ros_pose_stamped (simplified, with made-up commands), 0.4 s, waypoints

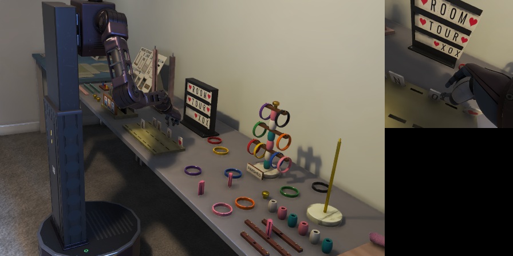R 366 -147 79, 3 34 -94, 100 -9 0, 7, tips 13 26 105, 13 53 106, 6 36 62, -8 34 56, -18 33 50. Base. Camera -499 -1739 738, 49 80 -35, 86 -51 6
pose: {position: {x: 0.3664, y: -0.1475, z: 0.0786}, orientation: {x: -0.728, y: -0.664, z: -0.127, w: 0.118}}
gripper: {position: 0.0065}
thumb: {thumb_x: 0.0131, thumb_y: 0.0256, thumb_z: 0.1050}
index: {index_x: 0.0132, index_y: 0.0532, index_z: 0.1059}
middle: {middle_x: 0.0055, middle_y: 0.0363, middle_z: 0.0621}
ring: {ring_x: -0.0082, ring_y: 0.0340, ring_z: 0.0557}
little: {little_x: -0.0182, little_y: 0.0326, little_z: 0.0504}
base: {forward: 0.0000, left: 0.0000, turn_left: 0.000}

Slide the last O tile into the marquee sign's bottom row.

pose: {position: {x: 0.3676, y: -0.1481, z: 0.0463}, orientation: {x: -0.727, y: -0.664, z: -0.129, w: 0.115}}
gripper: {position: 0.0063}
thumb: {thumb_x: 0.0131, thumb_y: 0.0258, thumb_z: 0.1050}
index: {index_x: 0.0132, index_y: 0.0538, index_z: 0.1058}
middle: {middle_x: 0.0055, middle_y: 0.0363, middle_z: 0.0622}
ring: {ring_x: -0.0083, ring_y: 0.0337, ring_z: 0.0549}
little: {little_x: -0.0181, little_y: 0.0325, little_z: 0.0504}
base: {forward: 0.0000, left: 0.0001, turn_left: 0.000}
